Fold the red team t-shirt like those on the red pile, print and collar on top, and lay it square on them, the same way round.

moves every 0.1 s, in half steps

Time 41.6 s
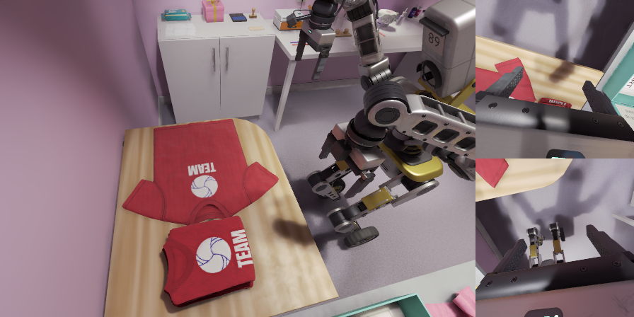C551 R558593425500600500472500596110e605559476 L563611332500600500528500404110e632572317

hold
B504500500
B515500500
B530500500
B544500500
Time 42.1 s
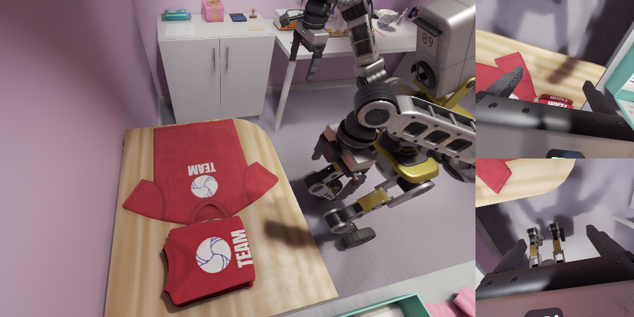C551 R551593423500600500472500596110e600559475 L556611330500600500528500404110e627572315

B554500500
B559500500
B560500500
B556500500
B549500500
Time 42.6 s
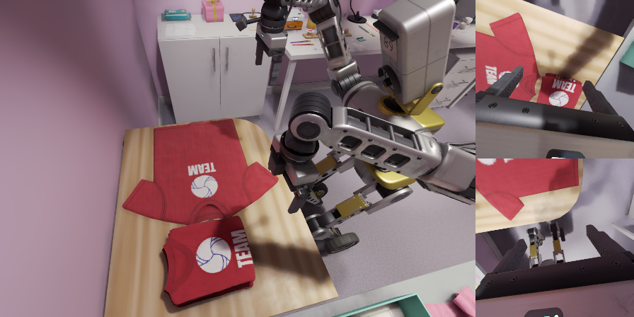C551 R521593415500600500472500596110e571559466 L526611321500600500528500404110e597572307

B538500500
B523500500
B509500500
hold
hold
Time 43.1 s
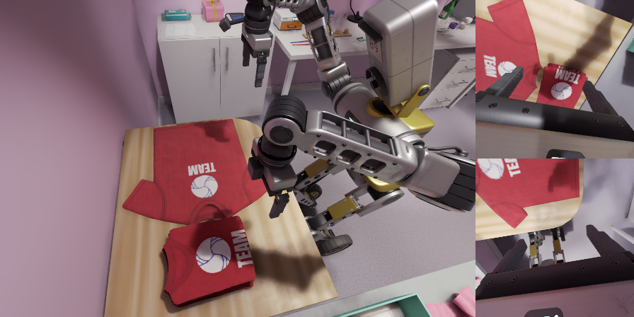C551 R513593412500600500472500596110e560559463 L518611319500600500528500404110e586572303

hold
hold
R500500500500500500460 L500500500500500500460
R498502501500502500460 L499500502500498500460
R493506504500506500460e490508506 L497502503500494500460
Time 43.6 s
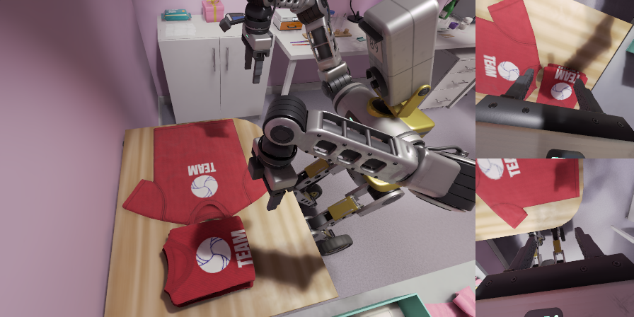C551 R513593413500600500474500596065e560559463 L518611319500600500529500404065e587572304

R485510508500512500474e483514508 L494502509500488500471
R478516511500518500500e483514508 L489504511500484500500
R473522516500526500500e481516507 L488506515500478500500
R468526518500530500500e478520511 L485508519500472500500
R463528521500532500500 L484510521500468500500
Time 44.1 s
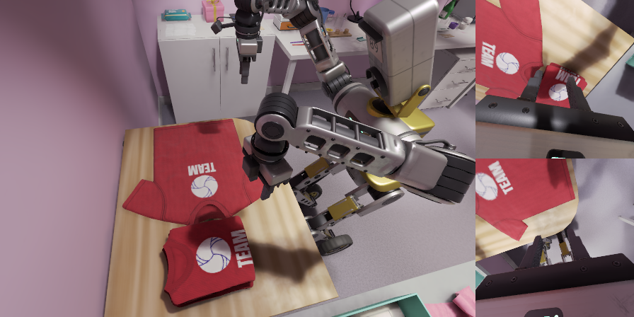C551 R506599416500600500494500600045e555563465 L515613323500600500547500412045e584572307

R461530521500534500500 L485512519500466500500
R464532519500536500500 L485514517500466500500
R466534520500536500500 L485514519500468500500
R468532518499536502500 L485516519500468500500
R471532517500536500500e483522508 L485518517500466500500
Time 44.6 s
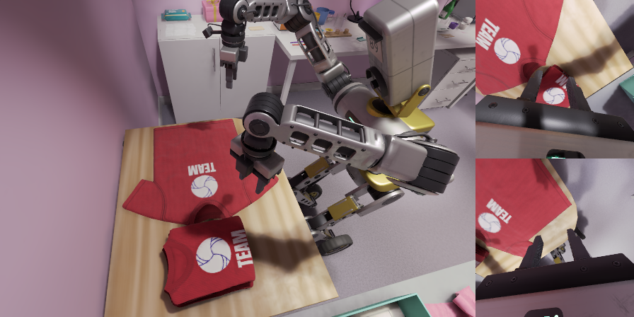C551 R497606421500600500524500597045e551567467 L511616327500600500569500428045e580573311

R471534515500536500500e481524507 L486520515500466500500
R471536517500534500500e481524509 L488520515500468500500
R473534516499534502500e483522510 L490520516500468500500
R476534514500536500500e485520508 L490522514500466500500
R478536513500536500500e486522507 L489526511500466500500e489512501
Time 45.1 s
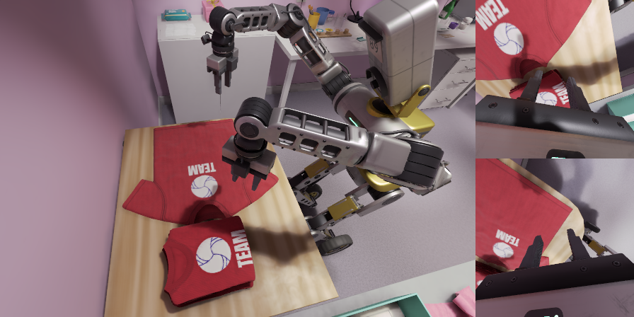C551 R489616426501600500557500582045e546573469 L507622332500600500590500456045e577575315

R478536511500536500500e485524508 L489524510500468500500e490514497
R481536509500534500500e488520507 L491526510500468500500e491512502
R483536510500534500500e490516506 L493526511500466500500
R485536508500536500500e490518506 L494528509500466500500
R487538509500536500500e489522510 L494528507500468500500e493514494
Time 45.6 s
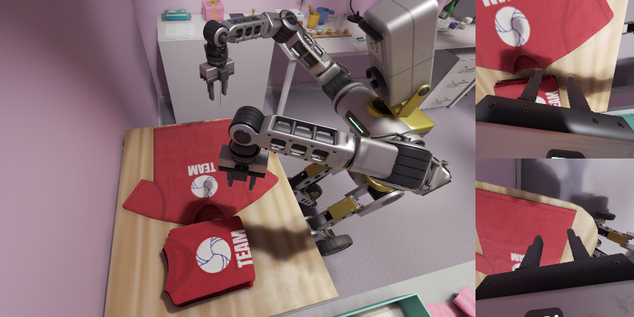C551 R485626428501600500581499559045e543578470 L505629334501600500599499485045e575577315

R488536507499536502500e491520510 L494528507500468500500e494516490
R490538506499534502500e491522512 L495528505500466500500
R493538504500534500500e489524510 L497528503500466500500
R495538503500534500500e492520508 L499530504500468500500e497514489
R498538501500530500500 L499530502499474502500e496516484
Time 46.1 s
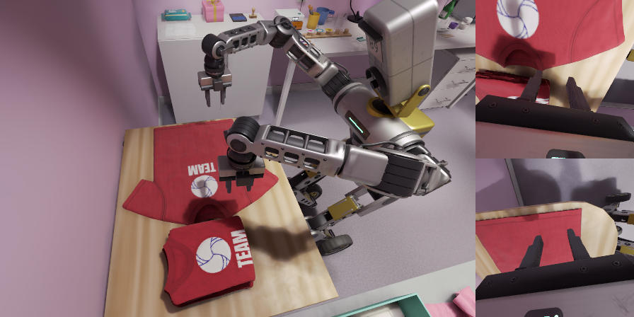C551 R483636430500600500595500530045e540584473 L504637335501600500599499515045e573581314

R498538499500522500500e494520509 L498530499499480502500e497512489
R498540499500512500500e491526510 L500534500500488500500e498510493
R500540500e493524511 L500538500e498510493
R500540500 L500540500
R500538500 L500540500
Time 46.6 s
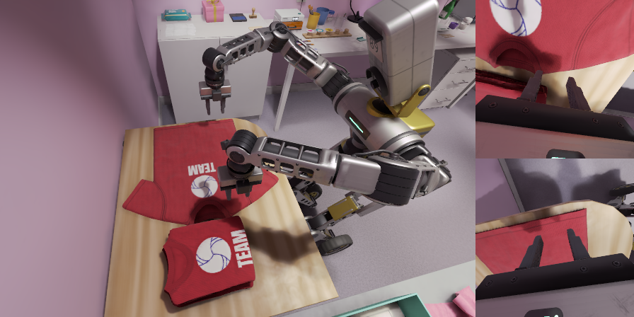C551 R482647429500600500597500523045e538590475 L504647335500600500597500522045e572584312

R500534500 L500536500
R500526500 L501526498
R500518500 L500518500
R500510500 L500512500
hold
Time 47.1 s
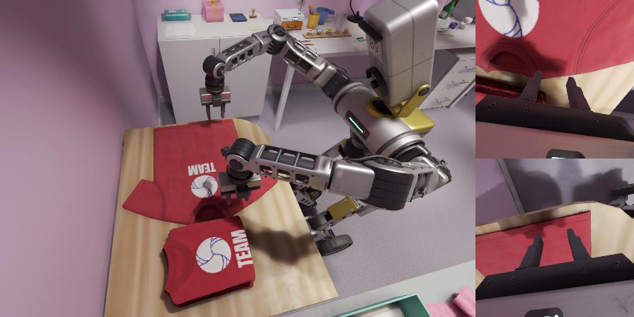C551 R482652429500600500597500523045e538592476 L504653335500600500597500522045e571587310

hold
hold
R500502500 L500502500
R500504500 L498504499
R499510502 L498508499
R498514501 L498512501
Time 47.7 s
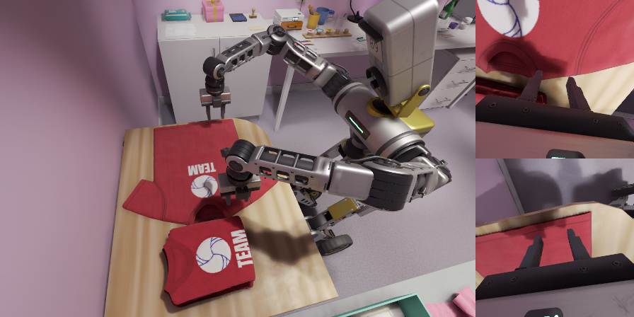C551 R482654430500600500597500523045e538592476 L504654335500600500597500522045e571587310

R498518501 L499518502
R498522501 L498522501
R498524501 L498524501
R498522499 L496522501
R498518499 L498520501
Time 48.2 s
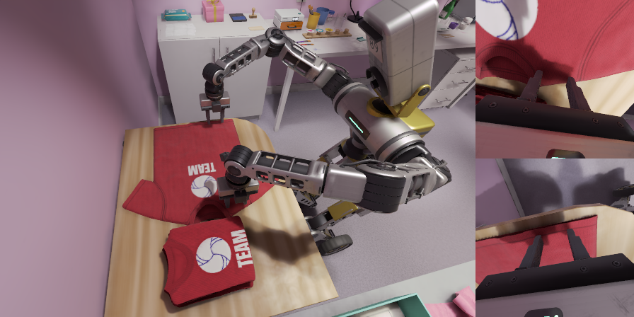C551 R482659430500600500597500523045e537595476 L503659336500600500597500522045e569590310

R498514501 L498516499
R498510501 L500510500e498512493
R498506499 L500506500e498514491
hold
hold
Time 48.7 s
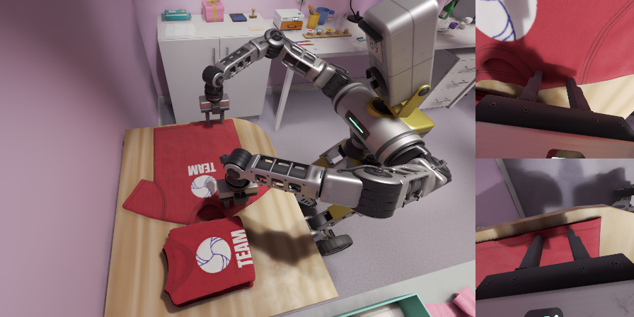C551 R481661430500600500597500523045e536596476 L503662336500600500597500522045e569593309

R500500500
hold
hold
R500504500 L500502500
R500508500 L500506500
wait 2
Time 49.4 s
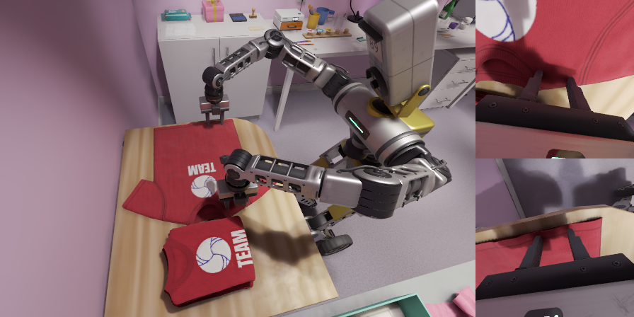C551 R481662430500600500597500523045e536596476 L503662336500600500597500522045e569593309

hold
hold
R500504500 L500502500
R500506500 L500504500
L500506500
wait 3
R500504500500500500497 L500504500500500500497
R500504500500500500496 L500504500500500500508
R500504500500500500508 L500504500501500498497
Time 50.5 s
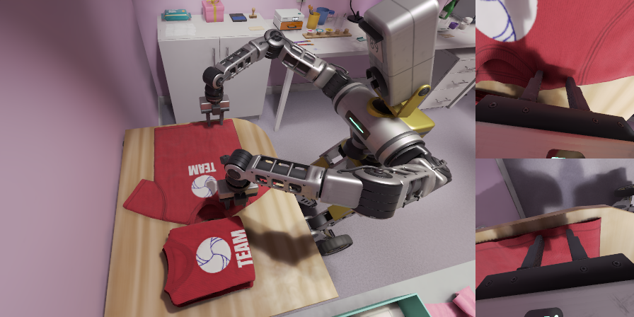C551 R481662430500600500597500523041e536596476 L503662336500600500597500522043e569593309

R500504500500500500497
L500504500500500500497
R499504502500500500497
L500504500500500500497
R500504500501500498497
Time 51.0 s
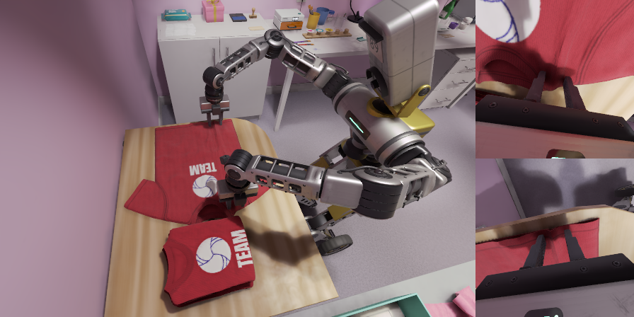C551 R481662430500600500597500523033e536596476 L503662336500600500597500523034e569593309

L500504500501500498497
R500504500500500500497
L500504500500500500497
R499504502500500500497
L500504500500500500497
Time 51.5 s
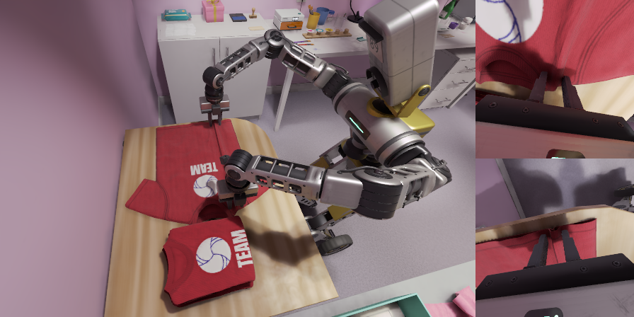C551 R481662430500600500597500523027e536596476 L503662336500600500597500523025e569593309

R500504500500500500497
L500504500499500498497
R500504500500500500497
L500504500500500500497
R499504502501500498497
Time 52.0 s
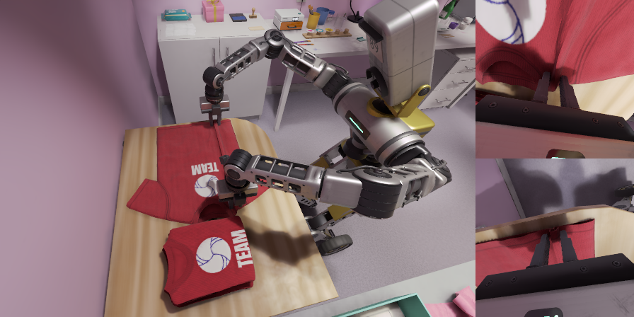C551 R481662430500600500597500523018e536596476 L503662336500600500597500523019e569593309

L500504500500500500497
R500504500500500500497
L500504500501500498497
R500504500500500500497
L500504500500500500497
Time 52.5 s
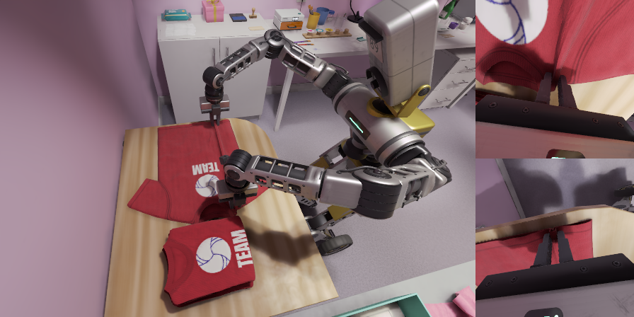C551 R481662430500600500597500523013e536597476 L503662336500600500597500523011e569593309

R499504502500500500497
L500504500500500500497
R500504500500502500497
L502504501501500498497
R500504500501500498500
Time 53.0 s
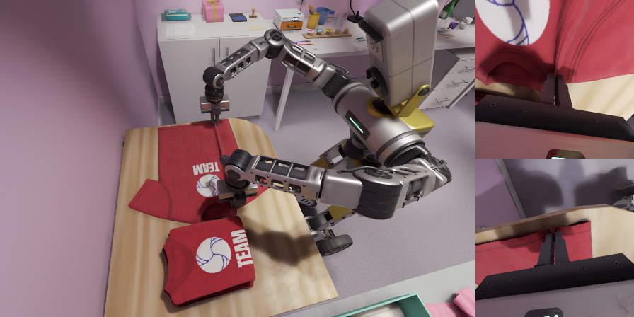C551 R481662430499600499597501522005e536596476 L503662336500600500597500523004e569593309

hold
hold
hold
L500504500498500499508
hold
hold
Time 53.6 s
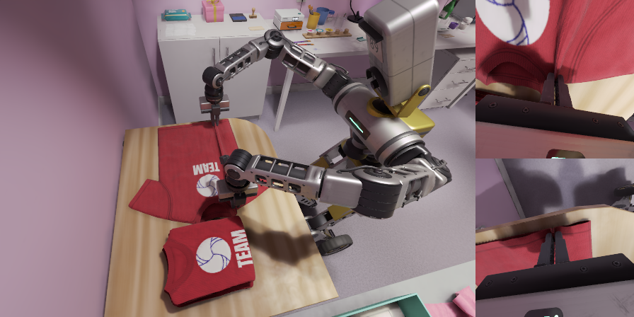C551 R481662430500600500597500523005e536597476 L503662336500600500597500523004e569593309

hold
hold
R500500500500500500497 L500500500500500500504
R499494502 L500494500
R499484502 L500484500
R499472502 L501472498
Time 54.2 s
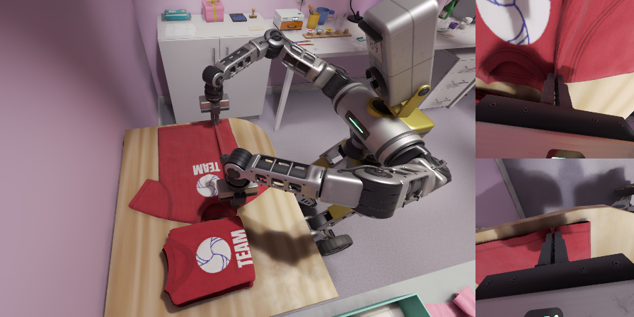C551 R481661430500600500597500523003e536596476 L503661336500600500597500523004e569592309

R500462500e509478498 L501462498
R500456500501500502504 L501458498
R502454501501500504500 L500456500499500502500
R503454503499500504500 L502456501499500504500
R505454503499500504500 L506454502498500506500
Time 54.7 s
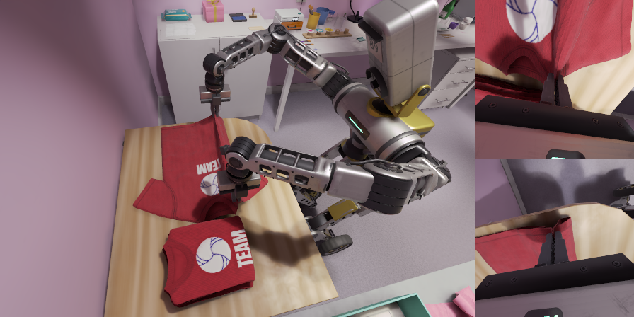C551 R482650430498600499597502523003e539591477 L503650335498600499597502523004e571588309

R506454502498500506500 L508454500498500506500
R508454502498500506500 L508454500498500506500
R510454503498500506500 L510456503498500506500
R514456504499500504500 L512456503
R514458504499500504500 L514458504499500504500e521472499
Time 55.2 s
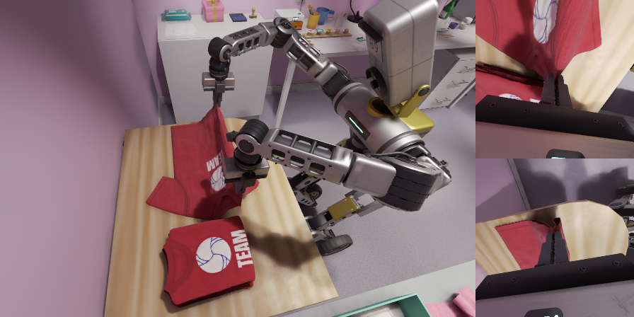C551 R484637431493600498597507523003e542587480 L506638336493600498597507523004e576581308

R512464503499500504500 L514462504499500504500
R512470503501500504500 L512468503499500504500
R508480502 L508480502
R504488501499500502500 L504488501499500502500
R502494501 L502494501
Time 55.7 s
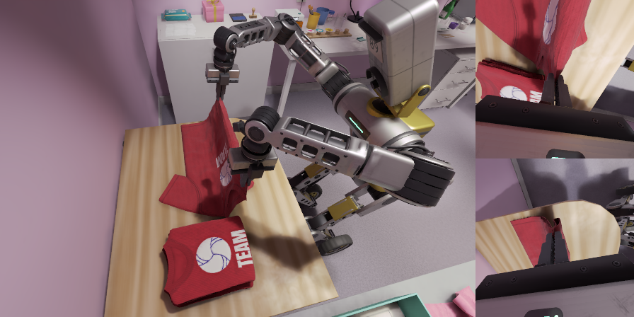C551 R486631431490599498597510523003e545584481 L508631337491600498597510523004e579577308

hold
hold
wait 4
R500498500 L500496500
R502492501499500502500 L502492501499500502500
R504484501 L504486501
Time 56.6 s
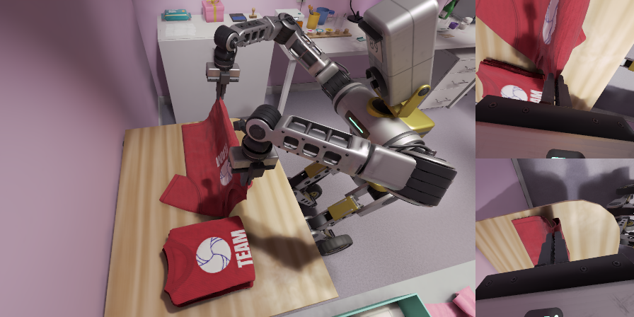C551 R487630431490599498597510523003e545584482 L509630337490599498597510523004e580576308

R508478502499500504500 L508480502499500504500
R510472503499500504500 L510472503499500504500
R511466505499500504500e515484506 L512464503498500506500
R513458506498500506500 L514456504498500506500
R515452504500500506500 L515452504498500506500
